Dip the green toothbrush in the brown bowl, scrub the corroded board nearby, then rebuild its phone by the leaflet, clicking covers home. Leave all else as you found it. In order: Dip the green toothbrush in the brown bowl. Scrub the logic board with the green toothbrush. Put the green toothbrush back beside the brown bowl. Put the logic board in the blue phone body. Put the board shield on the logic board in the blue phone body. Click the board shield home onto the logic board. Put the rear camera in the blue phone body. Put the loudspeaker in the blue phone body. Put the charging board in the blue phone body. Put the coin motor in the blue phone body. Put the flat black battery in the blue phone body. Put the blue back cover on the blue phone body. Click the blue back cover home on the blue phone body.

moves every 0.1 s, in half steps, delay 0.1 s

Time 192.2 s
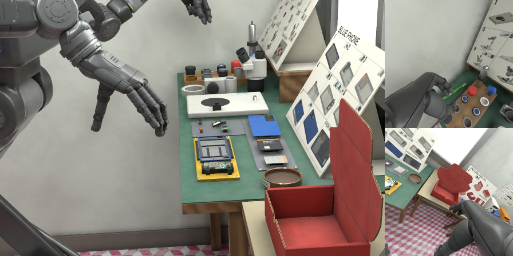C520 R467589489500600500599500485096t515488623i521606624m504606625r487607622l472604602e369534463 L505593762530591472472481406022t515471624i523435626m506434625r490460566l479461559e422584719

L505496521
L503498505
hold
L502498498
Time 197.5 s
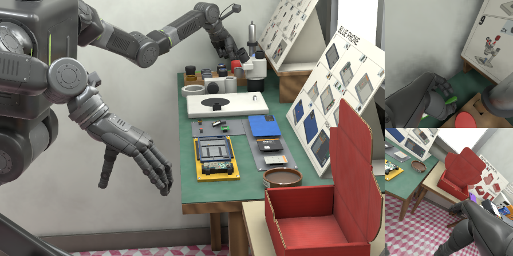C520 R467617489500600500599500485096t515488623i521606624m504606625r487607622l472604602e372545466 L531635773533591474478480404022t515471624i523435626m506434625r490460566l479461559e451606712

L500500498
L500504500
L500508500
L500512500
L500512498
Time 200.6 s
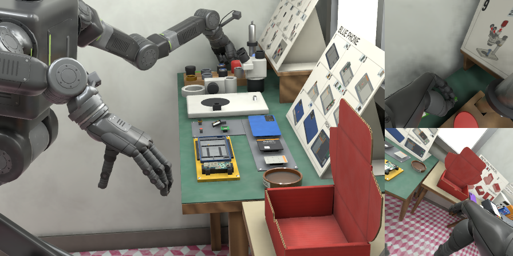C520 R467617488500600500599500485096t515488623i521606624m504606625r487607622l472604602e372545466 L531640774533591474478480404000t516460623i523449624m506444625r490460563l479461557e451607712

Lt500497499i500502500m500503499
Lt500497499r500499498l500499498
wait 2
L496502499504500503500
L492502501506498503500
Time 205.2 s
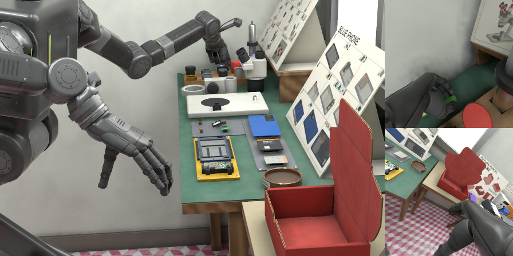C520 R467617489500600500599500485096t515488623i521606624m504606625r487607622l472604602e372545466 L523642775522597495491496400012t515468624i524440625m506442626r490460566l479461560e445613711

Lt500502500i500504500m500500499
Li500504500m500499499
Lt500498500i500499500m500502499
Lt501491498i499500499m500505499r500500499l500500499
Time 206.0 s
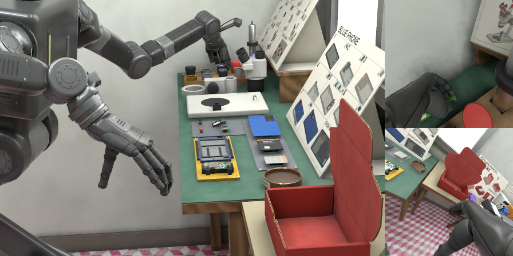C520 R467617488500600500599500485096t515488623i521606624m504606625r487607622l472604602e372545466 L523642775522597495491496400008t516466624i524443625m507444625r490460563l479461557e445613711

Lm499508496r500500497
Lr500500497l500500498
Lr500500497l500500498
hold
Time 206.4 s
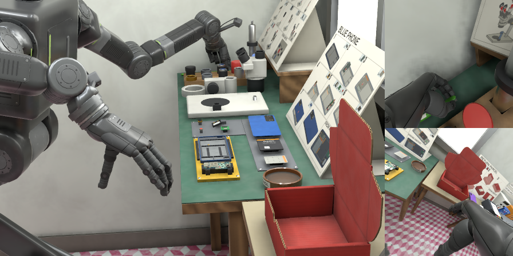C520 R467617488500600500599500485096t515488623i521606624m504606625r487607622l472604602e372545466 L523642775522597495491496400008t516466624i524443625m506444625r491460560l479460554e445613711

L500490500i499505498r500499498l500499498
L496480499
L472464498
L444452497r499499499l500499499
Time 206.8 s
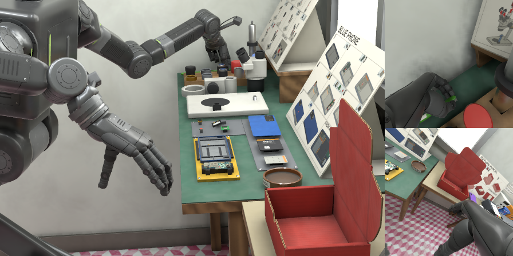C520 R467617489500600500599500485096t515488623i521606624m504606625r487607622l472604602e372545466 L523640775522597495491496400008t516466624i524443625m506444625r491459558l479459552e446613711

L418440495
L409434489
L415436464500506502500r500499499
L432444434501512504500
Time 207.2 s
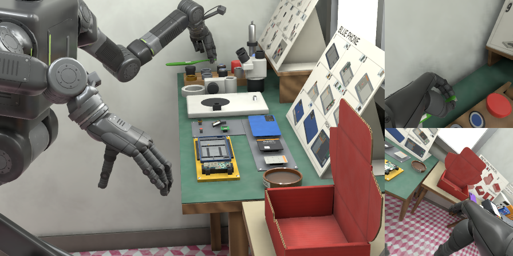C520 R467617489500600500599500485096t515488623i521606624m504606625r487607622l472604602e372545466 L507629774523597495491497400008t516466624i524443625m506444625r490458557l478459551e436616713

L465462405501518506500
L496480388501524506500e481526483
L517494379501526506500e493522483
L524498378501526504500e499520482
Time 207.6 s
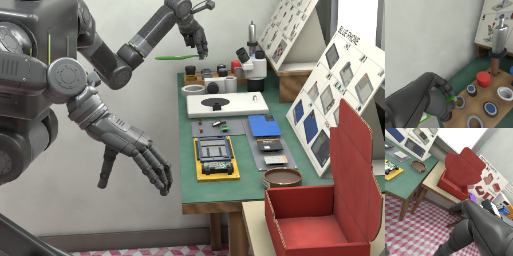C520 R467617488500600500599500485096t515488623i521606624m504606625r487607622l472604602e372545466 L502623755519598494479498402008t516466624i524443625m506444625r490458556l478459551e429622711

L524500378501524504500
L526498379499526504500
L526498379499526506500
L526498377501526504500t500487495r500499499
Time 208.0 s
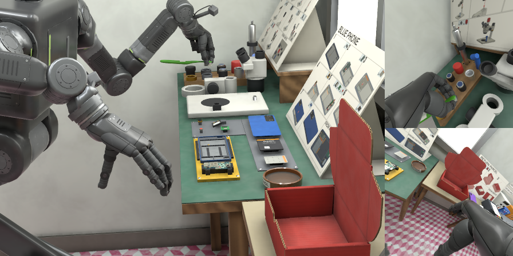C520 R467617488500600500599500485096t515488623i521606624m504606625r487607622l472604602e372545466 L506623733516598492463499407008t516466624i524443625m506444625r490458556l478459551e429626707

L526500379501526504500
L526500379501526504500
L525498381501524504500e535500481
L526498379501524504500e534480505
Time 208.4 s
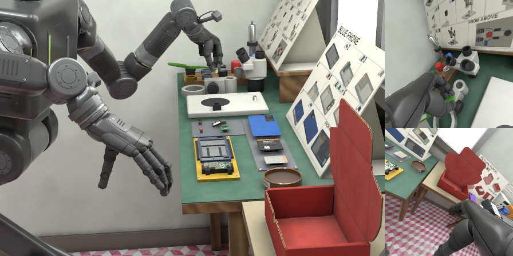C520 R467617488500600500599500485096t515488623i521606624m504606625r487607622l472604602e372545466 L511623709511599492448499414008t516466624i524443625m506444625r490457556l478459551e434627703

L525496381501526504500e534458530
L523498380499526504500e541444537
L523498380499526504500e550442526
L523498382499524504500e561446510
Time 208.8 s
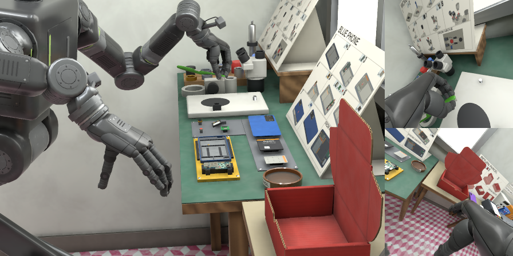C520 R467617488500600500599500485096t515488623i521606624m504606625r487607622l472604602e372545466 L515622686507599492435499424008t516466624i524443625m506444625r490457556l478459551e441621706

L523498380501524504500e570452493
L525500381501524504500e574458480
L526498379502526502500e574466465
L525498381502526500500e572474453
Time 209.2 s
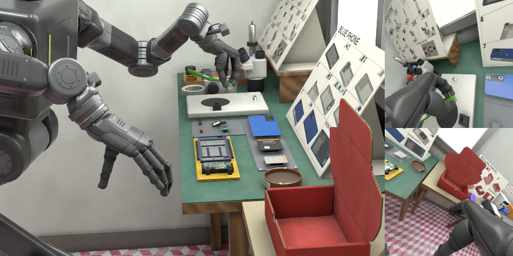C520 R467617488500600500599500485096t515488623i521606624m504606625r487607622l472604602e372545466 L520623663503600493424498435008t516466624i524443625m506444625r490457556l478459551e454612706

L523498380502526500500e570482440
L523498382502524500500t499487497m499508496e566488430
L523498382502524500500e559494420
L523496380504524501500e554496414
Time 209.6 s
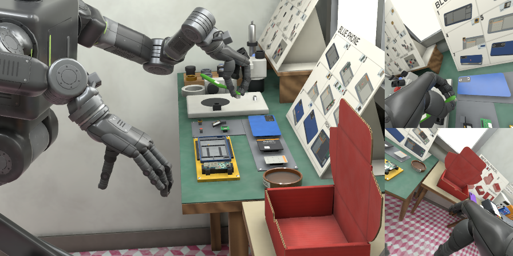C520 R467617488500600500599500485096t515488623i521606624m504606625r487607622l472604602e372545466 L525623637501600495413499450008t515467624i524443625m506444625r490457556l478459551e471608691

L521498380504524501500e549494409
L521498382504524501500
L521498382504524501500
L523496384504526501500
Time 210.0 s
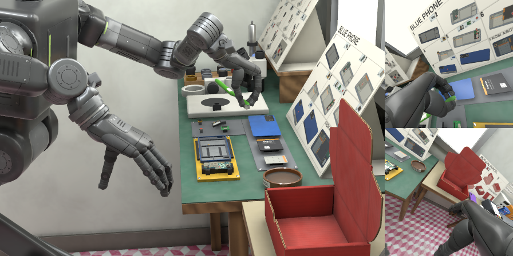C520 R467617488500600500599500485096t515488623i521606624m504606625r487607622l472604602e372545466 L529623617500600498407499463008t515466625i524443625m506444625r490457556l478459551e478607678

L523496384502526500500
L521498382502524500500
L521498382502524500500e526462415
L521498382504524501500e526450417
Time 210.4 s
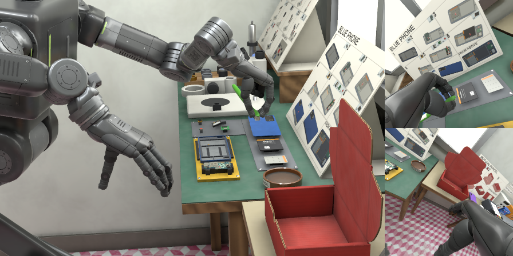C520 R467617488500600500599500485096t515488623i521606624m504606625r487607622l472604602e372545466 L533622594499600501402499479008t515466625i524443625m506444625r490457556l478459551e484604659

L522496386504524501500e518450416
L521498384504524501500e505462404
L521498384502526500500e497462402
L518504389502524500500e496450410
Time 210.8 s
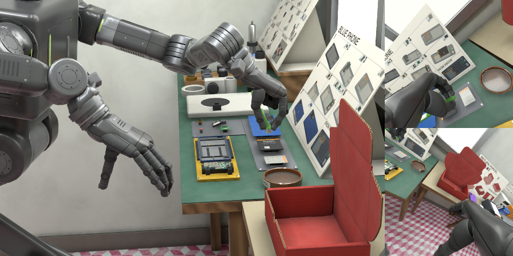C520 R467617488500600500599500485096t515488623i521606624m504606625r487607622l472604602e372545466 L538622571498600505400498495008t515466625i524443625m506444625r490457556l478459551e487595642

L513506405502520498500e496442424
L511510421500512498500e493444432
L507516432498508500500e488454435
L506522436498506500500e481460432
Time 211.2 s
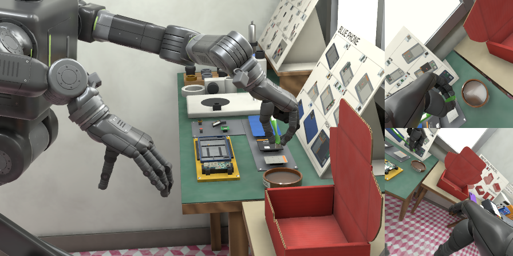C520 R467617488500600500599500485096t515488623i521606624m504606625r487607622l472604602e372545466 L541624553498600507400498507008t515467625i524443625m506444625r490457556l478459551e486585626

L506524440e473470429
L504522448500504498500e467478428
L501518466
L500512488
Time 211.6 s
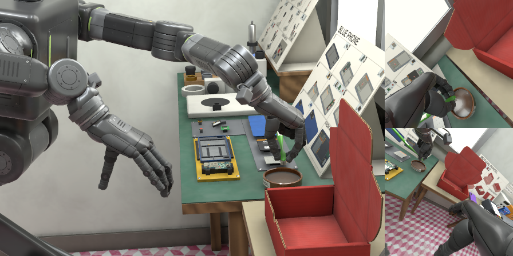C520 R467617488500600500599500485096t515488623i521606624m504606625r487607622l472604602e372545466 L542629541499600508401498510008t515467625i524443625m506444625r490457556l478459551e482579613

L500506502498500500500t500487495i499504499m500509495
hold
hold
L498498502
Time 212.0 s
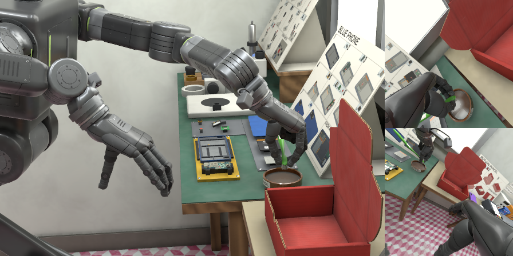C520 R467617488500600500599500485096t515488623i521606624m504606625r487607622l472604602e372545466 L542631540499600507401498510008t515467624i524443625m506444625r490457556l478459551e480579610

hold
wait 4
L497496506
hold
L497498506
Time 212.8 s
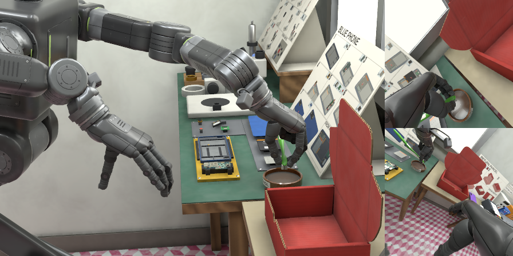C520 R467617488500600500599500485096t515488623i521606624m504606625r487607622l472604602e372545466 L542631540499600507401498510008t515467624i524443625m506445625r490457556l478459551e480579610

hold
hold
hold
L491510503
L486522502
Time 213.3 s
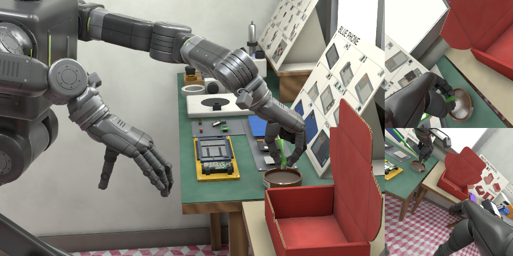C520 R467617488500600500599500485096t515488623i521606624m504606625r487607622l472604602e372545466 L542631541499600507401498510008t515467624i524443625m506445625r490457556l478459551e481579611

L486530502
L491528503
L497526504
L498524502
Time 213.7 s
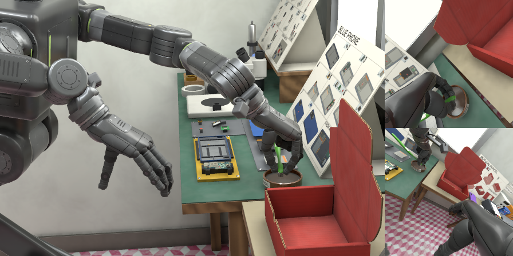C520 R467617488500600500599500485096t515488623i521606624m504606625r487607622l472604602e372545466 L540636541499600507401498510008t515467624i524443625m506445625r490457556l478459551e481582612

L498514502
L498504502
hold
hold
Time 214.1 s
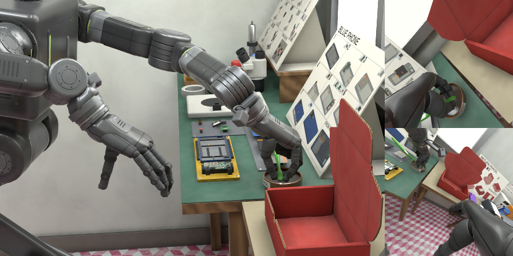C520 R467617488500600500599500485096t515488623i521606624m504606625r487607622l472604602e372545466 L540640541499600507401498510008t515467624i524443625m506445625r490457556l478459551e480584611

hold
L498482502
L495466503
L477458515496500499500
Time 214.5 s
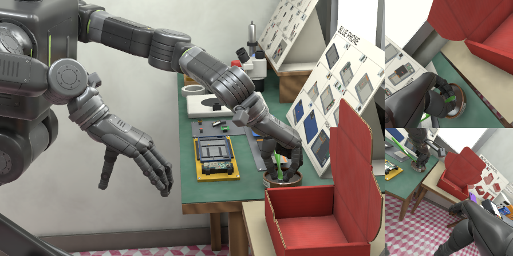C520 R467617488500600500599500485096t515488623i521606624m504606625r487607622l472604602e372545466 L540639541499600507401498510008t515467624i524443625m506445625r490457556l478459551e480584611

L455466527494500501500e534494566
L434474544488502502500e543502596
L421478550483504503500e538502603
L416486553479504505500e530514606
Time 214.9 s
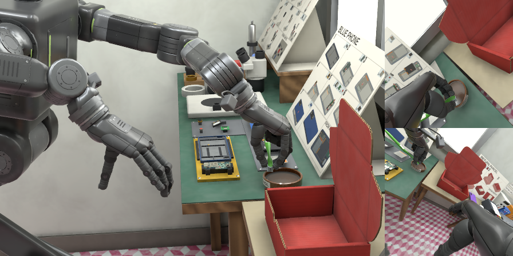C520 R467617488500600500599500485096t515488623i521606624m504606625r487607622l472604602e372545466 L531632546499600501401499511008t515467624i524443625m506445625r490457556l478459551e488583628

L419496550477504504500e517522594
L430504543483502503500
L439506537489502504500
L447506530495500503500
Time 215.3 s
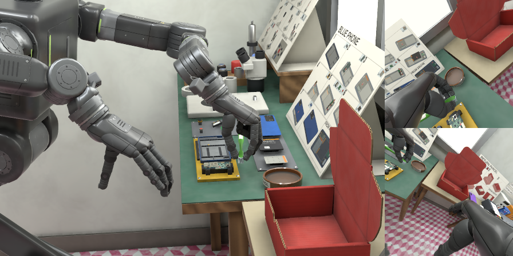C520 R467617488500600500599500485096t515488623i521606624m504606625r487607622l472604602e372545466 L518632553498599489401499514008t515467624i524443625m506445625r490457556l478459551e490586642

L453508527496500501500
L471508518
L486512510
Lt501487496
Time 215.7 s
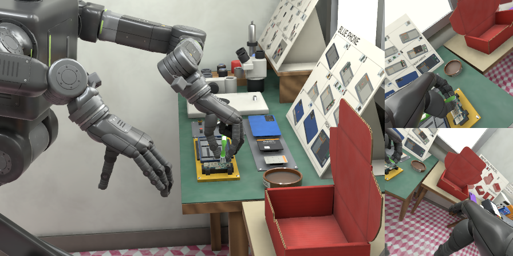C520 R467617488500600500599500485096t515488623i521606624m504606625r487607622l472604602e372545466 L510633558497599486401499514008t515467624i524443625m506445625r490457556l478459551e490589648

hold
hold
hold
L500502502
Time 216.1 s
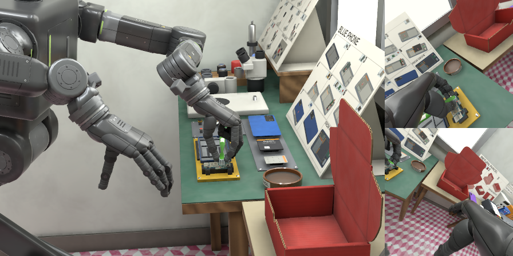C520 R467617488500600500599500485096t515488623i521606624m504606625r487607622l472604602e372545466 L509634558497599486401499514008t515467624i524443625m506445625r490457556l478459551e490590648

L498510500
L497514493
L497510483
L499504494
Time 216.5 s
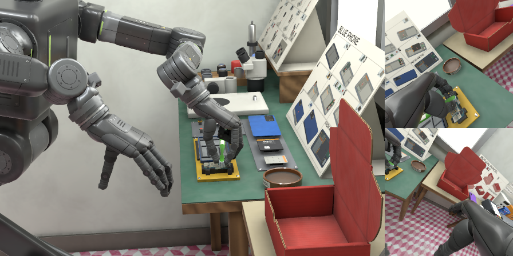C520 R467617488500600500599500485096t515488623i521606624m504606625r487607622l472604602e372545466 L509636557497599486401499514008t515467624i524443625m506445625r490457556l478459551e489591647

L503504521
hold
L502502498
L496502485
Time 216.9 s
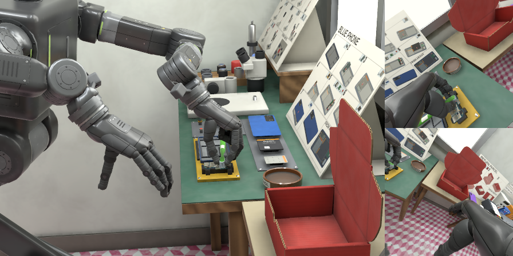C520 R467617488500600500599500485096t515488623i521606624m504606625r487607622l472604602e372545466 L510637558497599486401499514008t516467624i524443625m506445625r490457556l478459551e489592649

L495500507
L495502519
L496502497
L496502487
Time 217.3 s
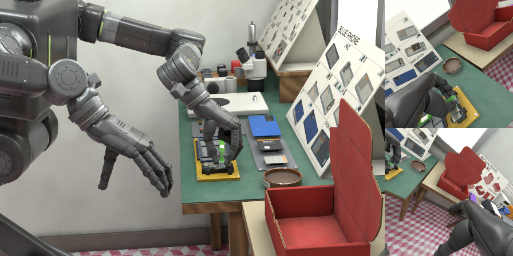C520 R467617488500600500599500485096t515488623i521606624m504606625r487607622l472604602e372545466 L509636558497599486401499514008t516467624i524443625m506445625r490457556l478459551e489592649

L496500510502500502500
L501502520
L503502496
L503502484
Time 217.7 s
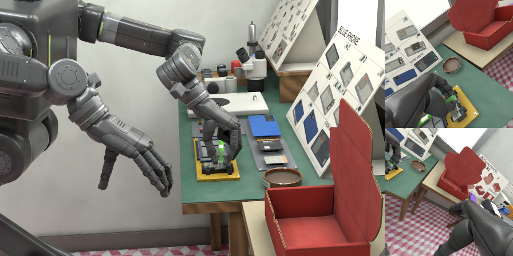C520 R467617488500600500599500485096t515488623i521606624m504606625r487607622l472604602e372545466 L509636558496599487401498514008t516467624i524443625m506445625r490457556l478459551e489592648

L503500509
L503502521t499487496
L500502498
L496502485
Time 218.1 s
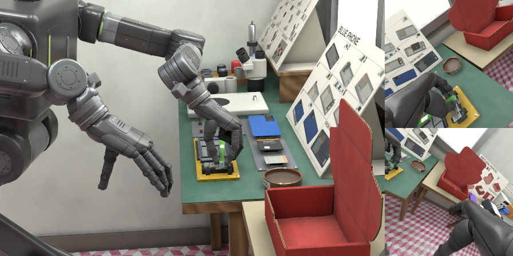C520 R467617488500600500599500485096t515488623i521606624m504606625r487607622l472604602e372545466 L510637558496599487401498514008t516467624i524443625m506445625r490457556l478459551e489592648

L494502509
L495502519
L494502497
L496502485
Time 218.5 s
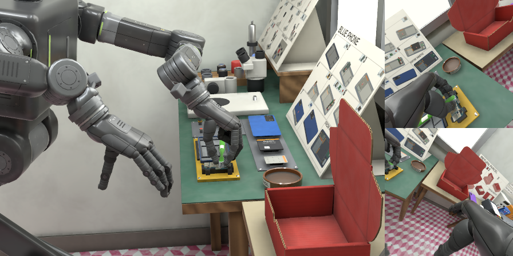C520 R467617488500600500599500485096t515488623i521606624m504606625r487607622l472604602e372545466 L509637558496599487401498514008t515467624i524443625m506445625r490457556l478459551e489593648

L499500508
L503502521
L503504496
L502502486
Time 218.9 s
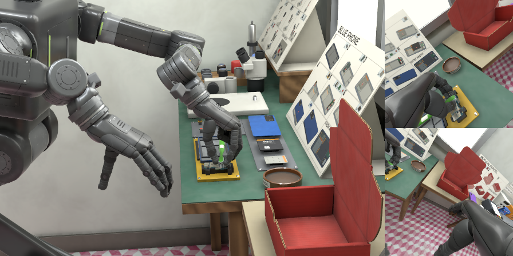C520 R467617488500600500599500485096t515488623i521606624m504606625r487607622l472604602e372545466 L509637558496599487401498514008t515467624i523443625m506445625r490457556l478459551e489593648

L501502508
L501502531
L501502529
hold
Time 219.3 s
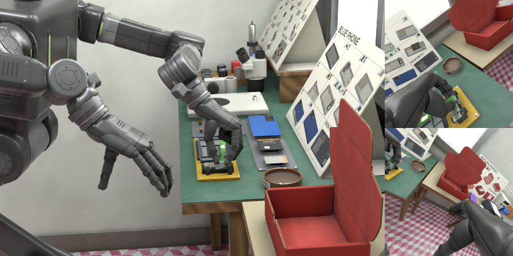C520 R467617488500600500599500485096t515488623i521606624m504606625r487607622l472604602e372545466 L510637559496599487401498514008t515467624i523443625m506445625r490457556l478459551e489593649

L499502504500500500500
hold
hold
L500488502
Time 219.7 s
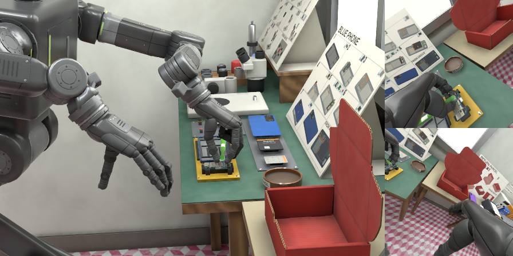C520 R467617488500600500599500485096t515488623i521606624m504606625r487607622l472604602e372545466 L510637560496599486401498514008t515467624i523443625m506445625r490457556l478459551e488594650

L499478508
L496468524500496500500
L493470543500492500500
L492472547498490500500
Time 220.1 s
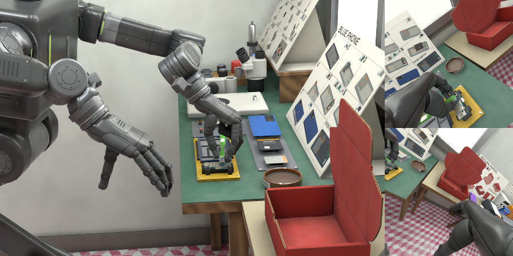C520 R467617488500600500599500485096t515488623i521606624m504606625r487607622l472604602e372545466 L509634561496599487401498513008t515467624i524443625m506445625r490457556l478459551e489592651

L493476541500492500500
L496484526500494500500
hold
hold
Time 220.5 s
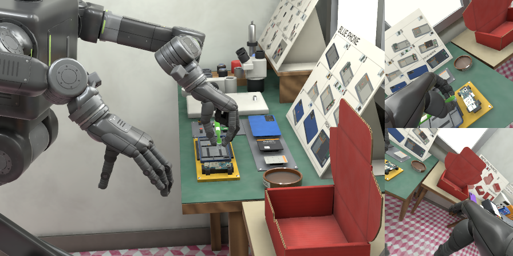C520 R467617488500600500599500485096t515488623i521606624m504606625r487607622l472604602e372545466 L508629569497599486400498508008t515467624i524443625m506445625r490457556l478459551e489591657

hold
hold
L499474520500498500500
L502450541500496500500e505472529
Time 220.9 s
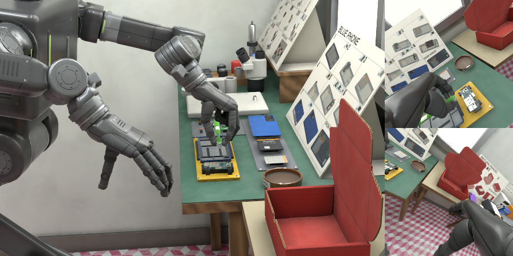C520 R467617488500600500599500485096t515488623i521606624m504606625r487607622l472604602e372545466 L508629569497599486400498507008t515467624i524443625m506445625r490457556l478459551e489591657

L504424563500492500500e507458548
L504420578500490500500e503458557
L503426592498486500500e495466568
L503442606498480500500e487474579
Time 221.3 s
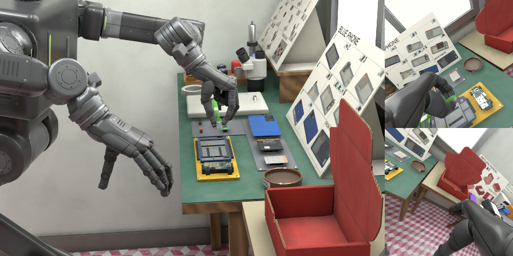C520 R467617488500600500599500485096t515488623i521606624m504606625r487607622l472604602e372545466 L509617579498599486400498503008t515467624i524443625m506445625r490457556l478459551e490585665

L502466616500476502500e479486590
L501482620500474502500e471494593
L501494622500474502500e462498595
L500498624498474500500e452498598
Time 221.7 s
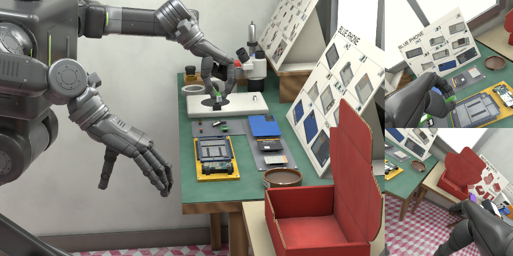C520 R467617488500600500599500485096t515488623i521606624m504606625r487607622l472604602e372545466 L510609603500599484401498486008t515467624i524443625m506445625r490457556l478459551e484582686

L500500624500472500500e446496599
L500500624500472500500e438492595
L501498622500474500500
L500500624498474500500
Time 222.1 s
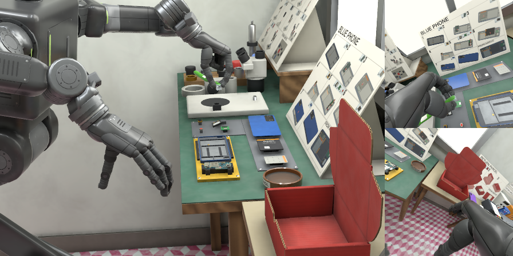C520 R467617488500600500599500485096t515488623i521606624m504606625r487607622l472604602e372545466 L510609624503599483405498470008t515467624i524443625m506445625r490457556l478459551e476581701

L500498624498474500500
L500500624500474502500
L501498622500474500500
L503500622500472500500
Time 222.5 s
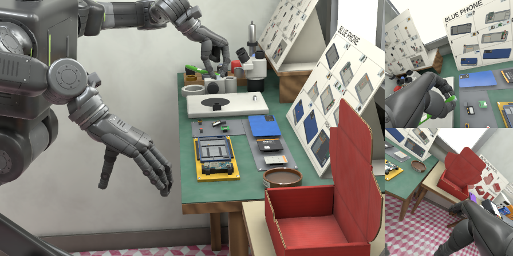C520 R467617488500600500599500485096t515488623i521606624m504606625r487607622l472604602e372545466 L510609647506598483411498454008t515467624i524443625m506445625r490457556l478459551e459578717

L503498622500472498500
L503500622500472500500
L501498622498474500500
L501498622498474500500
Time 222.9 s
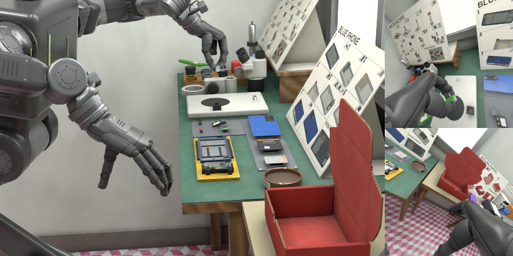C520 R467617488500600500599500485096t515488623i521606624m504606625r487607622l472604602e372545466 L511610671509598484421498439008t515467624i524443625m506445625r490457556l478459551e442573728

L501498622500474498500
L501500622500472498500
L501500620500474498500
L503498622498472498500e444480509
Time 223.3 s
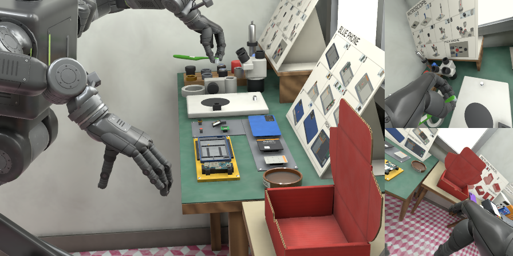C520 R467617488500600500599500485096t515488623i521606624m504606625r487607622l472604602e372545466 L511610694513598485433498426008t515467624i524443625m506445625r490457556l478459551e426566733

L503498622500474500500
L503498620498472500500
L503500620500474500500
L501500622500472498500
